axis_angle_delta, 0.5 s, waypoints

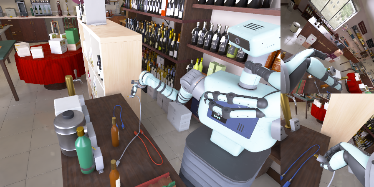R 94 -639 201, 37 -7 -93, -44 -89 -11, 11, tips 13 28 104, 18 53 105, 3 51 105. L 426 93 698, -17 -99 -4, -90 14 42, 81, tips 13 10 103, 18 -89 104, 3 -89 105. Base. Camera 713 198 822, -55 -67 -50, -78 63 2

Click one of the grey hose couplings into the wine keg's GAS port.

right position: 7.1 1.6 -3.2; rotation: 0.99 -0.11 -0.01 7.5; gripper: 0.0; thumb: 0.1 1.0 -0.3; index: 0.0 -0.8 -0.3; middle: 0.0 -0.2 -0.1
left position: 0.0 0.0 0.0; rotation: 0.58 -0.43 0.69 0.1
base: 0.0 0.0 0.0
